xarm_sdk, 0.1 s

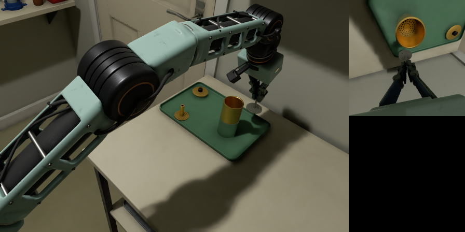R 785 -73 128, 41 0 -91, 0 100 0, 5. Base. Camera 141 -326 629, 54 49 -69, 71 -70 5
arm.set_servo_cartesian([785.3, -73.2, 128.0, 179.8, 24.4, -180.0])
arm.set_gripper_position(28)
base.move(0.0, 0.0, 0.0)

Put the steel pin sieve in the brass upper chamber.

arm.set_servo_cartesian([771.2, -67.9, 176.9, 179.8, 24.1, -179.9])
arm.set_gripper_position(0)
base.move(-0.1, 0.0, 0.0)
